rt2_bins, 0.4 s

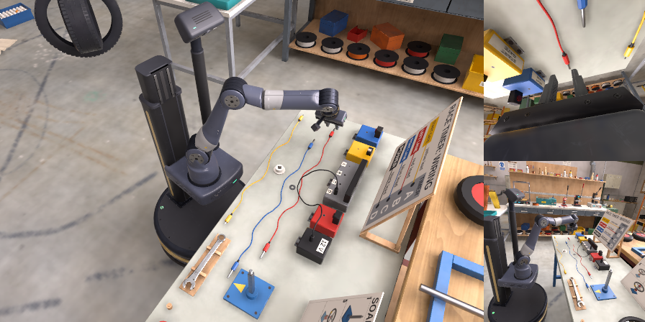R 470 391 85, -6 46 -88, -98 -21 -4, 30. Base. Camera 969 -606 1059, -49 46 -74, 72 70 -4

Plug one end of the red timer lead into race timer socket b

0 125 137 114 130 134 122 185 128 128 128
